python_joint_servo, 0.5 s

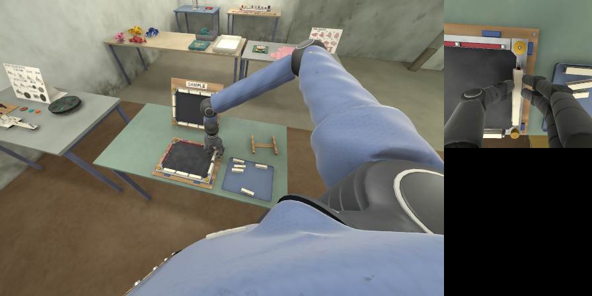R joints 89 37 -120 108 -62 -9 -73, 659 -207 71, -2 -2 -100, -61 -79 3, 12, tips 0 -18 176, 15 16 178, -15 16 178. Torso joints 915. Base. Camera 127 -36 873, 56 -23 -80, -39 -92 0
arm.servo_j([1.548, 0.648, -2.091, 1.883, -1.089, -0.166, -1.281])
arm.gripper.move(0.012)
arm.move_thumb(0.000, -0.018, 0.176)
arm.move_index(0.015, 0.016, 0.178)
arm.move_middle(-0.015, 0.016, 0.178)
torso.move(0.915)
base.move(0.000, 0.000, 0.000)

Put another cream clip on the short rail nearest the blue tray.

arm.servo_j([1.521, 0.638, -2.095, 1.858, -1.074, -0.180, -1.291])
arm.gripper.move(0.000)
arm.move_thumb(0.000, -0.015, 0.175)
arm.move_index(0.015, 0.015, 0.177)
arm.move_middle(-0.015, 0.014, 0.177)
